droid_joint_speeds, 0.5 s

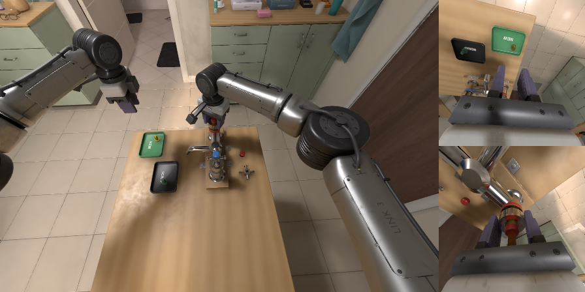R joints 91 4 -97 52 95 -85 -100, 658 -12 114, 0 0 -100, 54 84 0, 45. L joints 96 32 -89 66 93 -96 -55, 656 249 208, 0 0 -100, 100 1 0, 26. Torso joints 300. Base. Camera 231 -4 587, 55 -4 -83, -6 -100 0

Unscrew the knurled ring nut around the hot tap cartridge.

[-0.02, 0.00, 0.04, -0.01, -0.03, -0.03, -1.13, 0.63, 0.00, 0.00, 0.00, 0.00, 0.00, 0.00, 0.00, 0.72, 0.001, 0.000, 0.000, 0.000]
